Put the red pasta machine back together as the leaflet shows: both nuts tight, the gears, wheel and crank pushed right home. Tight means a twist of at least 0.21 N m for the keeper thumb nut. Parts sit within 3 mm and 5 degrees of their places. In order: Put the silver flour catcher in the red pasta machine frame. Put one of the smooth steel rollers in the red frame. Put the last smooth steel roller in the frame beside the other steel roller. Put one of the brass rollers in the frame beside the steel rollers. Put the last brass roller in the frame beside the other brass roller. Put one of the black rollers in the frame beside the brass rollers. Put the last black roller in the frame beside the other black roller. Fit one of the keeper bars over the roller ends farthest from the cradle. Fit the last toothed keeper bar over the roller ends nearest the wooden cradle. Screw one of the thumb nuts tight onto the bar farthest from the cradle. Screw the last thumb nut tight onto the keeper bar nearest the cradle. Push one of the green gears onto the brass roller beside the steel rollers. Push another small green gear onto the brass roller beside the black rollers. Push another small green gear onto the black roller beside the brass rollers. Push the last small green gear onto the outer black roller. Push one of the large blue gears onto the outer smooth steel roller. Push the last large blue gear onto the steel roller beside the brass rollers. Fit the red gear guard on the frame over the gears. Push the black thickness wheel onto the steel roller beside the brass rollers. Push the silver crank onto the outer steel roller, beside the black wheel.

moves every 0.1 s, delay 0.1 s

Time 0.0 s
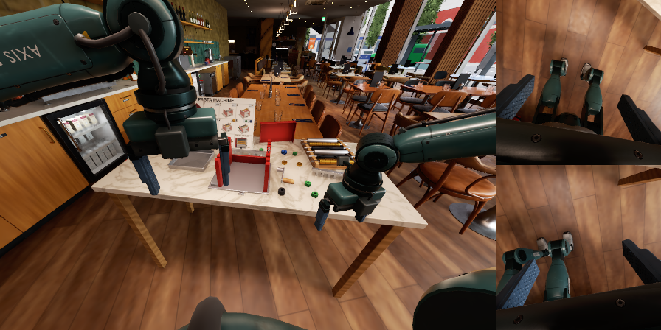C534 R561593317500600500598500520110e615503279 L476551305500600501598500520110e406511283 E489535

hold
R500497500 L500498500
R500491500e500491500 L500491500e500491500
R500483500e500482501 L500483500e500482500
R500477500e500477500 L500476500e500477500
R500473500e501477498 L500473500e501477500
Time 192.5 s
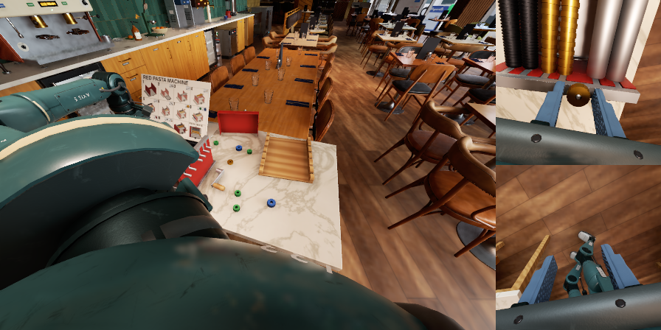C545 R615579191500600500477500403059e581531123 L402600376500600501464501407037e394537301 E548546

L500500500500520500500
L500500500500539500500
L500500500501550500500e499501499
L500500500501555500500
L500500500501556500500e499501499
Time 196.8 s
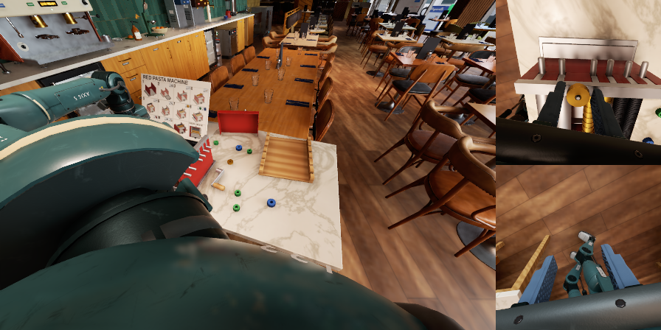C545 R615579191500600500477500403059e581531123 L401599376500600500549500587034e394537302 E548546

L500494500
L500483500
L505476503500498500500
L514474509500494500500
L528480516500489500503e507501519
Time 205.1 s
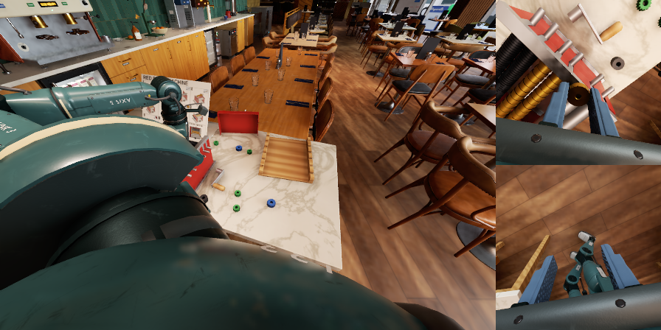C545 R615580191500600500477500403059e581531123 L448599360500600500526500403027e396534307 E548546

hold
hold
L499500501
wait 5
L499501500500513500504
L499501500500527500500
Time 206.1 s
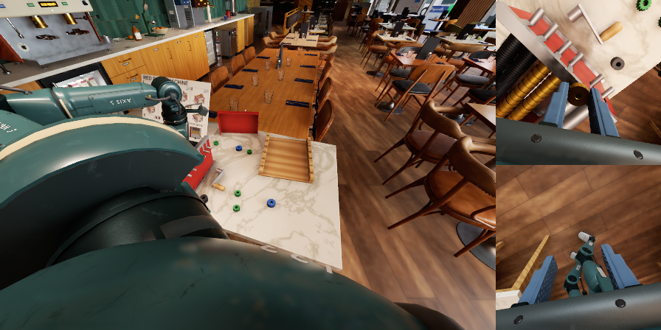C545 R615580191500600500477500403059e581531123 L448599360500600500524500403027e396534307 E548546

L499501500500541500500
L499501500500551500500e499501499
L499501500500556500500
L499501500500557500500
L499501500501557499500e499500498
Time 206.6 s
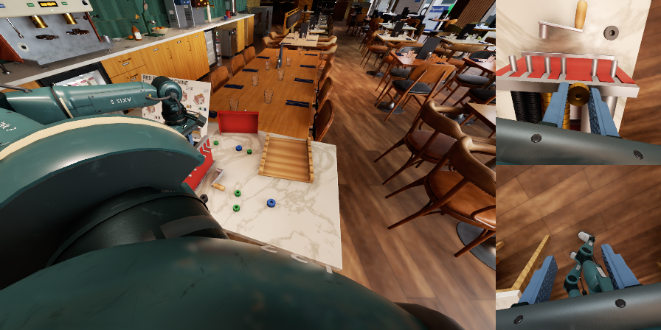C545 R615579191500600500477500403059e581531123 L448599360500600500442499418027e396533308 E548546

L499501500501557499500
L499501500500557499500e500502500
L499501500500557500500
L499501501500557499500
L499501501500557499500e500502500
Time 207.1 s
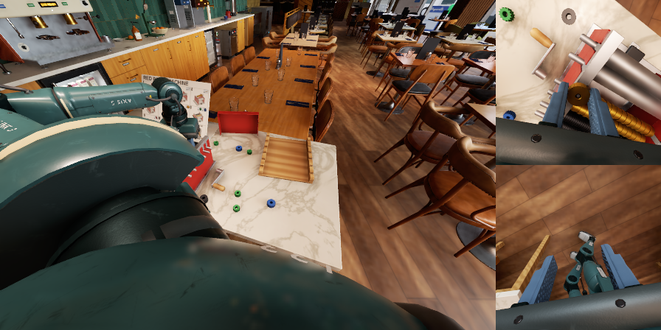C545 R615580191500600500477500403059e581531123 L448600360500600500401500510027e396534308 E548546

L499501501501556499500
L499501501501556499500
L499501500500556499500e500500500
L499501501500557499500
L499501501500557499500
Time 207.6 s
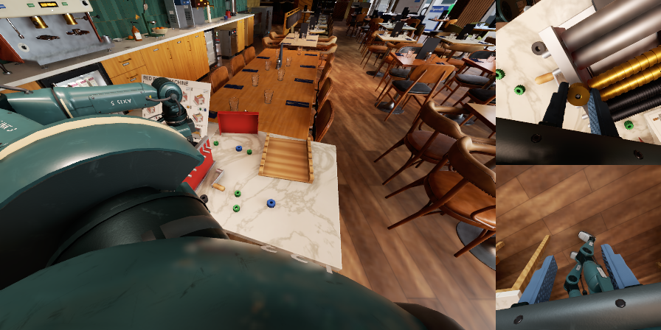C545 R615580191500600500477500403059e581531123 L448600360500600500459500591027e396534308 E548546

L499501501500556499500e500502500
L499501501501556500500
L499501501501557499500
L499501501500557499500e500499500
L499501501500556500500
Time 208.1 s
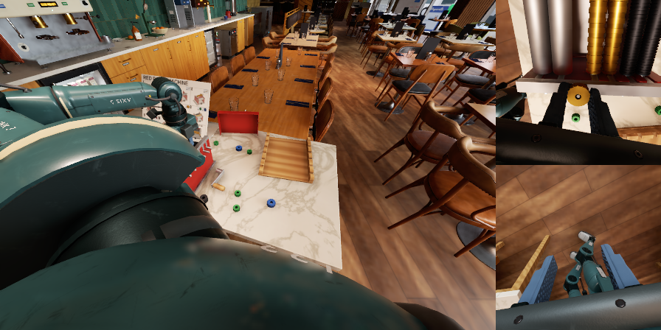C545 R615580191500600500477500403059e581531123 L448599360500600500560500580027e396533308 E548546

L499501501501556500500e500501500
L499501501501557499500
L499501501501557499500e499501498
L499500501500555500500
L499500501500546500500
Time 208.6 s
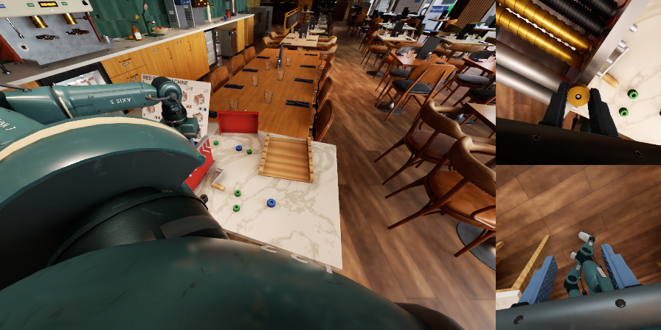C545 R615579191500600500477500403059e581531124 L448599360500600500599500488027e396533308 E548546

L499500501501534500500
L499500501501519500500
hold
hold
hold
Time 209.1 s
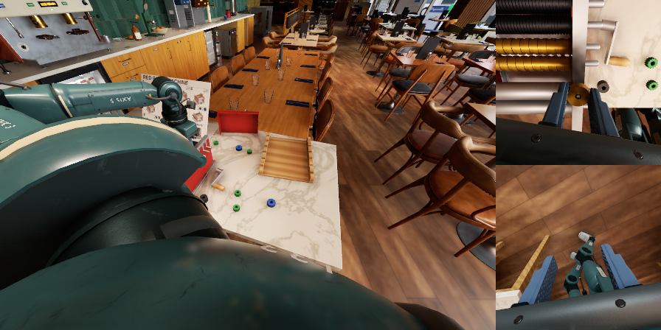C545 R615579191500600500477500403059e581531123 L448599360500600500585500448027e396532308 E548546

L499501500500486500510e499504499
L499501500500471500500
L500500500500457500500
L500500500500447501500e499501499
L501499500500443500500
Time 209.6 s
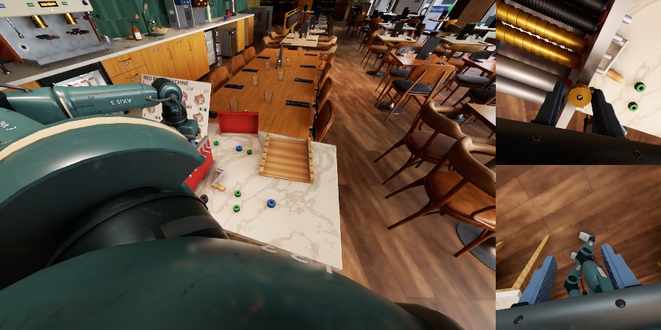C545 R615580191500600500477500403059e581531123 L448600360500600500599500483037e396533308 E548546

L500500500500442500500
L500500500499442500500e499501499
L500500500499442500500
L500500500500442501500e500500500
L500500500500442501500
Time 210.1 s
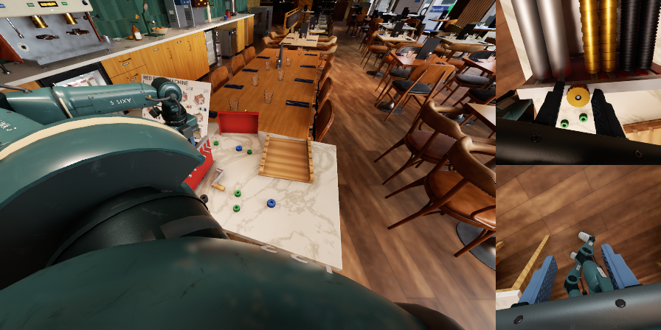C545 R615580191500600500477500403059e581531123 L448600360500600500553500585037e396533307 E548546

L500500500500442501500e499501499
L500500499500442500500
L500500499500442500500e499502498
L500500500500442500500
L500500500499442501500e500502501
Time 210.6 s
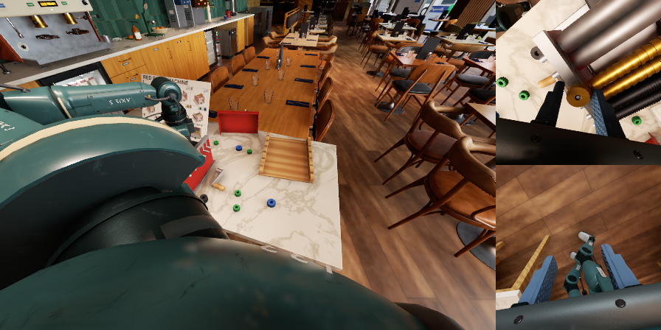C545 R615579191500600500477500403059e581531123 L448599360500600500450500587037e396533307 E548546

L500500500499442501500
L501500500500442500500
L501500500500442500500e500501500
L500500500500442501500
L500500501500442501500e501502502
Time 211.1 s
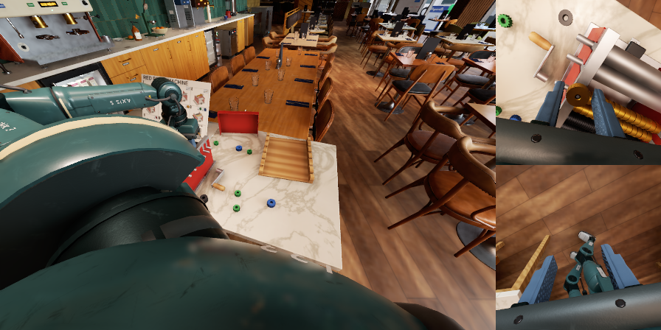C545 R615580191500600500477500403059e581531123 L448600360500600500400500496037e396533307 E548546

L500500500500442501500
L500500500500442500500e501501501
L500500500500442500500
L500500500500442500500e501502501
L500500500499442500500
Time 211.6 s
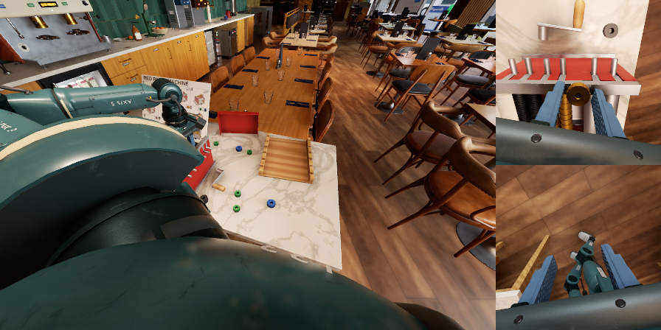C545 R615580191500600500477500403059e581531123 L448600360500600500447500415037e396534307 E548546

L500500500499444500500e500502500
L500500500500453501500
L500500500500467501484
L500500500500493500500
L500500500500520499500
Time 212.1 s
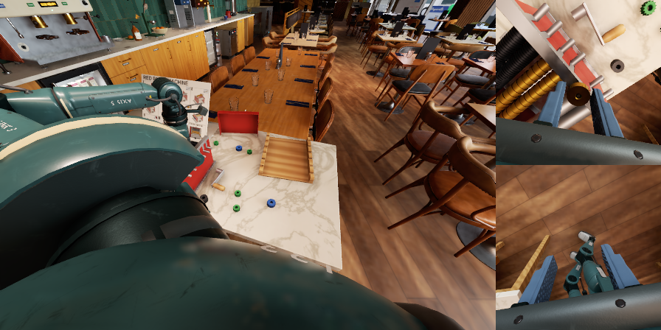C545 R615580191500600500477500403059e581531123 L448600360499600500535500406029e396534308 E548546

L500500500500541500500e499502499
L500500500500553500500
L500500500500557499500
L500500500500558499500e500500500
L500500500500558500500
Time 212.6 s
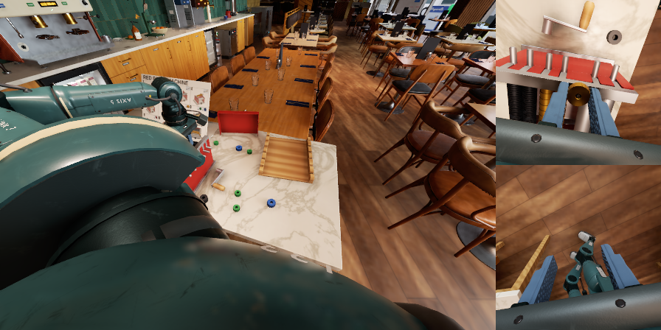C545 R615579191500600500477500403059e581531123 L448599360500600500462500407027e396533308 E548546

L500500500501558500500e500502500
L500500500501558499500
L500500499500558499500
L499500499500558499500e499500498
L499500499500558499500
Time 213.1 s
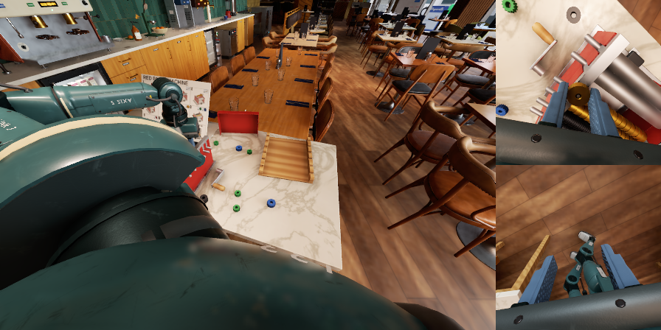C545 R615580191500600500477500403059e581531123 L448600360499600500400499500027e396533308 E548546

L499500499500558499500e499501498
L499500500500558499500
L499500500500558500500e499501499
L499500500500558500500
L499500500500558500500
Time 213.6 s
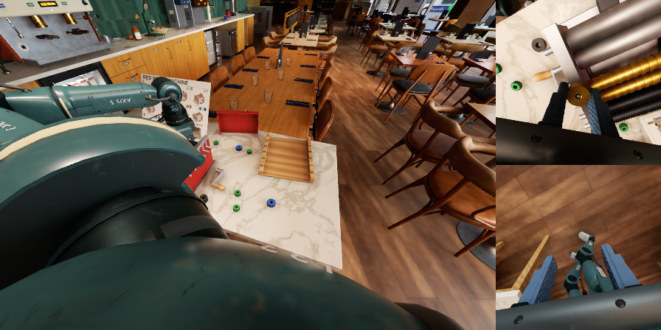C545 R615579191500600500477500403059e581531123 L448599360500600500454500589027e396533307 E548546

L499500500500558500500e499501499
L499500500500559499500
L499500500500558499500
L499500500500558500500e499500499
L499500501501558500500
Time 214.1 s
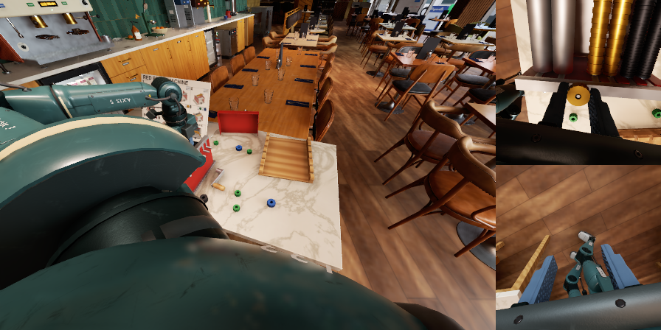C545 R615579191500600500477500403059e581531123 L448599360500600500556500583027e396532308 E548546

L499500501501558500500
L499500501500558499500e499500499
L499500501500558499500
L499500501501556500500
L499500501501548500500e499501499
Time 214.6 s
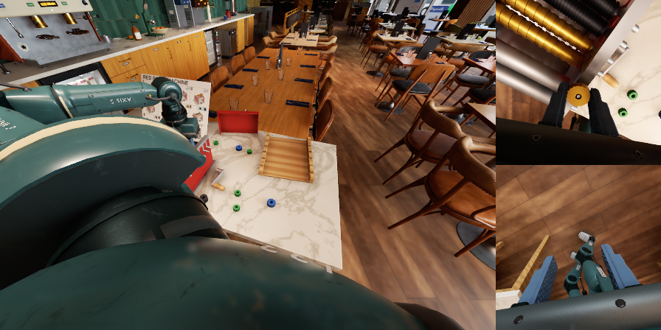C545 R615579191500600500477500403059e581531123 L448599360500600499599500489027e396533308 E548546

L500500501500536500500
L500500501500519500500
hold
L500500501500501500500
hold
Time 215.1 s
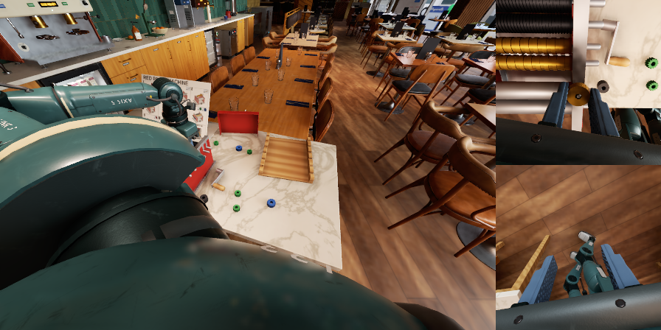C545 R615580191500600500477500403059e581531123 L448600360499600499586500448027e396533308 E548546

hold
L500500500501486500510
L500500500500471500500
L500500500500458500500e500502500
L500500500500448500500
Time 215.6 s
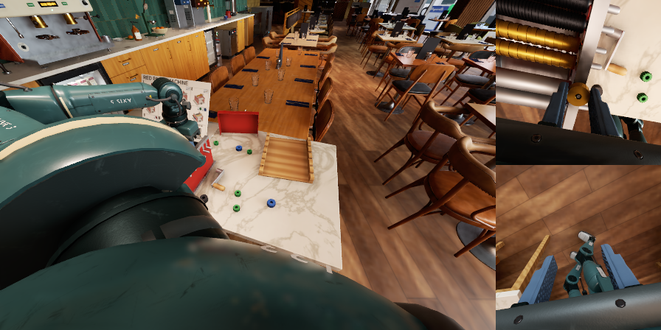C545 R615580191500600500477500403059e581531123 L448600360500600500596500474027e396532308 E548546

L499500500500443500500e499501498
L499500500499442501500
L500500500500442501500e499501499
L501500500500442500500
L500500499500442500500e499500498
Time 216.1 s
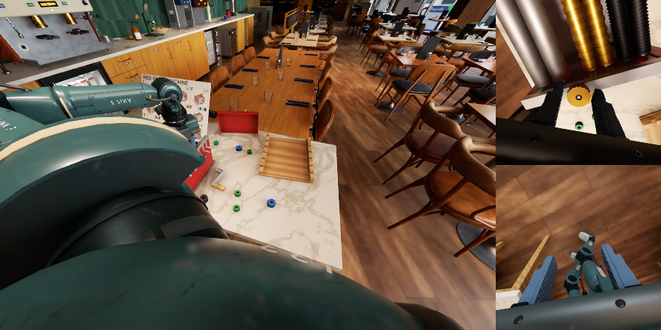C545 R615579191500600500477500403059e581531123 L448600360499600500570500571037e396533308 E548546

L500500500500442500500
L500500500500442501500e500503501
L500500500499442501500
L501500500500442500500
L500501499500442500500e500501499
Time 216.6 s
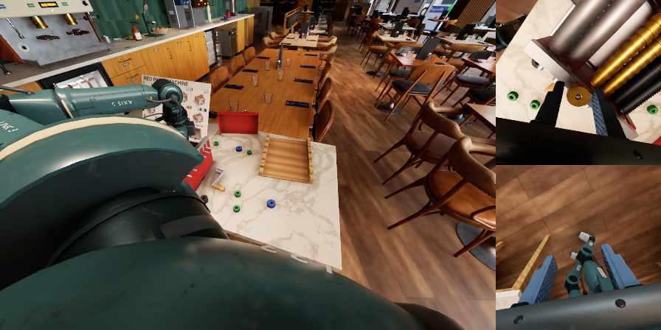C545 R615580191500600500477500403059e581531123 L448601360500600500470500595037e396534308 E548546

L500500499500442500500
L500500500500442501500e499502499
L500500500500442501500
L501500500500442500500
L500500500500442500500e501501501
